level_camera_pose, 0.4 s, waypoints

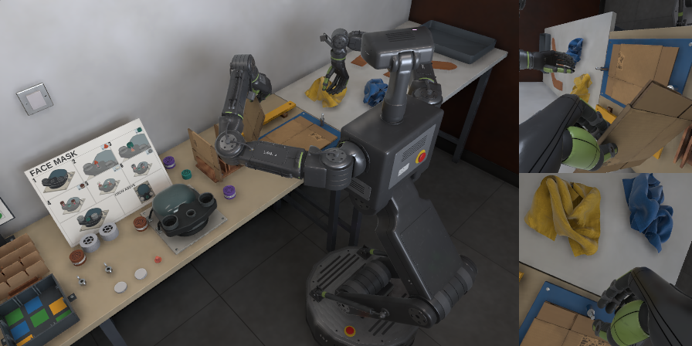R 224 958 1518, -53 79 -31, 68 62 40, 16, tips 15 31 125, 21 62 126, 4 62 125, -12 63 122, -28 65 109. L -76 860 1319, -39 83 40, -91 -28 -30, 3, tips 15 -36 125, 22 -54 126, 4 -54 125, -12 -54 121, -28 -50 110. Base. Camera 1128, -5 69 73, 100 7 0
R556740629447579469568562540016t500500500i500500500m500500500r500500500l500500500 L481715580461583540409472470003t500500500i500500500m500500500r500500500l500500500 B500500500

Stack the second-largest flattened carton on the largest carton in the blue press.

R556739629447579469568562540016 L490716581457576550411455492000t501479492i498514494m500504498r500503499
